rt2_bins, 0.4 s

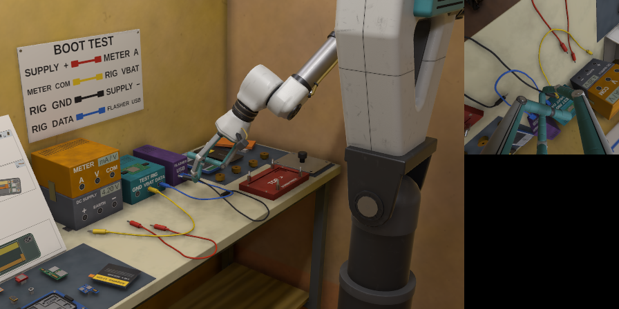R 568 -208 86, 46 24 -85, 78 35 52, 34, tips 0 53 154, 7 5 200, -6 5 200. Base. Camera -296 766 646, 57 -74 -36, -79 -62 1

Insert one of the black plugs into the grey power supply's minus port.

0 150 179 130 125 135 95 188 128 128 128 128 128 128 128 128 128 128 128 128
